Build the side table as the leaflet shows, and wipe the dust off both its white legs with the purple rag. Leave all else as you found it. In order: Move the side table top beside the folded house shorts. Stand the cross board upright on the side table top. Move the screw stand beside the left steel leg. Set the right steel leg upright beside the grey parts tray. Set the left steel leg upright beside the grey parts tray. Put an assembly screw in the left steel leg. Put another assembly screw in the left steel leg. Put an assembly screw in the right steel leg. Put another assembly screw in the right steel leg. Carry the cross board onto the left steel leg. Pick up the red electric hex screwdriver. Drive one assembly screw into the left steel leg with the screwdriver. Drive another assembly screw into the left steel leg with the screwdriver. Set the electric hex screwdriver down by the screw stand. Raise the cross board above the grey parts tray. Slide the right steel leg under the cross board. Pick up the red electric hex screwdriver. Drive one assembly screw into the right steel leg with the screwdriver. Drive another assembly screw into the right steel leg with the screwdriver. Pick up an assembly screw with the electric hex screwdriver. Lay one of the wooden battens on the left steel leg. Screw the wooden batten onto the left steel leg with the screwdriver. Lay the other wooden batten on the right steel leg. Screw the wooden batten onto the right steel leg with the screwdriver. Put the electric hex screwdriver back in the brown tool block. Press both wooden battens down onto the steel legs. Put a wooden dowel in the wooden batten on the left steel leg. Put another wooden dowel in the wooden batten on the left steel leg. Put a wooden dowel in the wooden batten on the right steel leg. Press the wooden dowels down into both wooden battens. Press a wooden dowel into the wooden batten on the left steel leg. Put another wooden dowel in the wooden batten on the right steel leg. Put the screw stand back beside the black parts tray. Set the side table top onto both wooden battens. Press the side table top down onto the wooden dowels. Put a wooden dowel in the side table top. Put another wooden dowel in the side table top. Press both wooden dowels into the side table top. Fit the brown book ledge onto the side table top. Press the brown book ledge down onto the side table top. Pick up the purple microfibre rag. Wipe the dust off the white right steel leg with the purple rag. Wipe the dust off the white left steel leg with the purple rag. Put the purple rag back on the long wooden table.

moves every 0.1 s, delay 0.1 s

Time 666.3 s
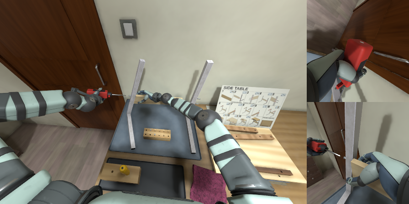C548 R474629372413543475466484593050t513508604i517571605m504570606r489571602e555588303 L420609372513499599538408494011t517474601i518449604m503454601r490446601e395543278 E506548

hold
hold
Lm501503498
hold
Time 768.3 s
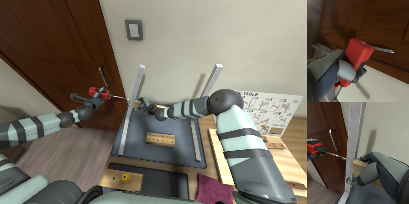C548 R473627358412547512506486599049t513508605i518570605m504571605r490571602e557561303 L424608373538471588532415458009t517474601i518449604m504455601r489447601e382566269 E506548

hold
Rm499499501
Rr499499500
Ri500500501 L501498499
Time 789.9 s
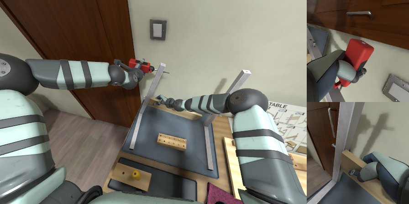C548 R503636369427568506500491600009t517527604i517549605m504548605r490548600e570559300 L488569385543466584517412455009t517473601i518450603m504454601r490447601e426531294 E506548

R502495498
hold
Rt504545470
hold
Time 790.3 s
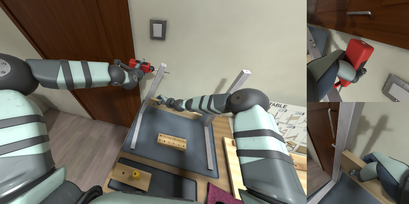C548 R504635369427568506500491600009t517527604i517549605m504548605r489548600e571558300 L488569385543466584517412455009t517473601i518449604m504455601r490447601e426531294 E506548

hold
hold
hold
hold
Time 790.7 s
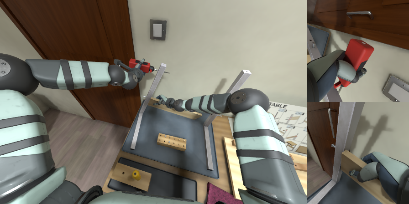C548 R504635369427568506500491600009t517527604i517549605m504549605r489548600e571558300 L488569385543466584517412455009t517473601i518449604m504455601r490447601e425531294 E506548

R500498498t501526489i500484493m500490495r500499500
Rt501500500i500499500m500499500r500499500
Rt500499500i499500500m500501500r500501500
Ri498501500
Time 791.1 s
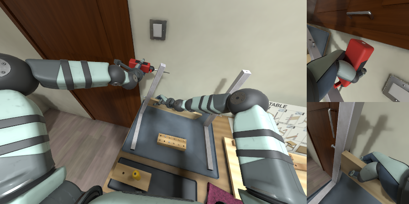C548 R503635369427568506500491600012t516524605i518549606m503549605r489548601e570558300 L488569385543466584517412455009t517473601i518449604m504455601r490447601e425531294 E506548

Rt500501499m500501499r500502500
Ri500501500m500501500r500502500
Rt500497499i500505499m500505500r500505500 L501499499
Rt498494500i500510499m500509500r500510501
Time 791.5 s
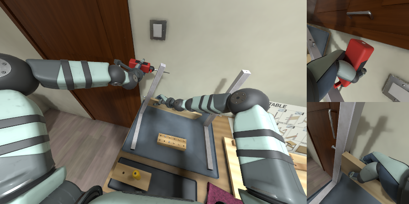C548 R503635369427568506500491600015t516523604i517551606m504551605r489550601e570558300 L489569385543466584517412455009t517473601i518449604m504455601r490447601e426531295 E506548

Rt497491500i500511500m500511500r500513501
Rt497491500i500511500m500511500r500513501
Rt498491500i500510500m500511500r500513501
Rt499493500i500508500m500509500
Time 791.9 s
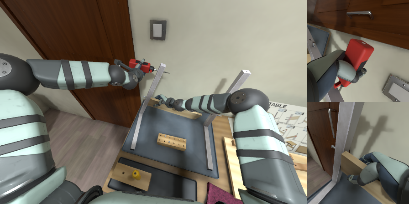C548 R504635369427568506500491600040t513513604i517566605m504565605r489567602e570558300 L489569385543466584517412455009t517473601i518449604m504455601r490447601e426532295 E506548

hold
Rr500501500
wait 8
R501498499
R504496498
